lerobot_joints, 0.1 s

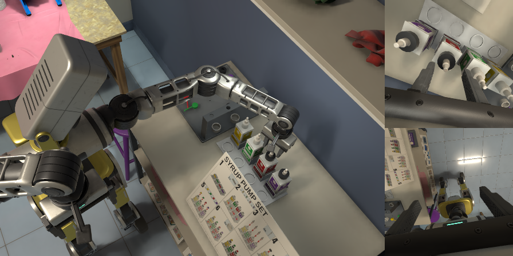R joints 161 4 -124 64 -19 107 -131, 341 -25 586, 0 0 -100, 0 -100 0, 110. L joints 74 84 -74 65 88 -89 -103, 367 631 193, 0 1 -100, -99 -11 0, 52. Torso joints 482. Base. Camera 642 -20 1302, -40 36 -84, 62 78 4
{"right_j1.pos": 160.9, "right_j2.pos": 3.7, "right_j3.pos": -123.6, "right_j4.pos": 64.4, "right_j5.pos": -18.6, "right_j6.pos": 106.8, "right_j7.pos": -131.0, "right_grip.pos": 100, "left_j1.pos": 73.9, "left_j2.pos": 83.9, "left_j3.pos": -74.1, "left_j4.pos": 64.9, "left_j5.pos": 88.3, "left_j6.pos": -88.8, "left_j7.pos": -102.8, "left_grip.pos": 47, "t1.pos": 482.0, "forward.pos": 0.0, "left.pos": 0.0, "turn_left.pos": 0.0}

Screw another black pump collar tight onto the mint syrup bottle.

{"right_j1.pos": 161.0, "right_j2.pos": 3.7, "right_j3.pos": -123.6, "right_j4.pos": 64.5, "right_j5.pos": -18.6, "right_j6.pos": 106.7, "right_j7.pos": -130.9, "right_grip.pos": 100, "left_j1.pos": 76.1, "left_j2.pos": 89.8, "left_j3.pos": -71.3, "left_j4.pos": 68.5, "left_j5.pos": 88.2, "left_j6.pos": -94.2, "left_j7.pos": -98.3, "left_grip.pos": 47, "t1.pos": 482.0, "forward.pos": 0.0, "left.pos": 0.0, "turn_left.pos": 0.0}
